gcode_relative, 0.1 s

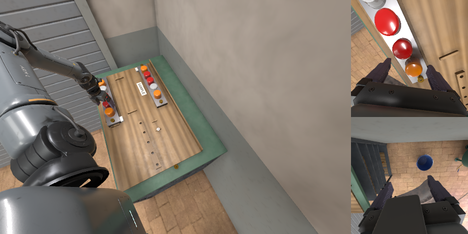R 363 -336 267, 0 0 -100, 0 -100 0, 94. L 98 723 108, 0 0 -100, 69 -72 0, 94. Base. Head 55 61. Camera 197 54 831, 27 40 -87, 82 -57 0

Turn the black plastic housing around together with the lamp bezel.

T2 G91 G1 X1.6 Y9.9 Z-0.2 A-0.1 B0.0 C4.6 S94.0
